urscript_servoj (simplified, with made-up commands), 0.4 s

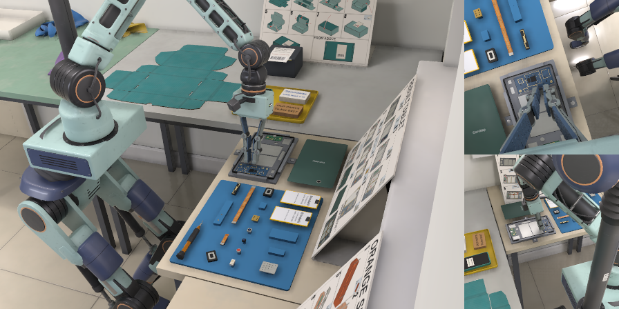R joints -66 44 -53 111 32 48 90, 439 138 815, -1 -21 -98, -100 4 0, 10. Torso joints 282. Base. Camera 889 -959 1642, -35 75 -57, 93 37 -8
servoj([-1.1544, 0.7760, -0.9238, 1.9441, 0.5526, 0.8403, 1.5722])
rq_move(237)
set_torso([0.282])
set_base([0.000, 0.000, 0.0000])

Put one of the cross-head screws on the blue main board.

rq_move(242)
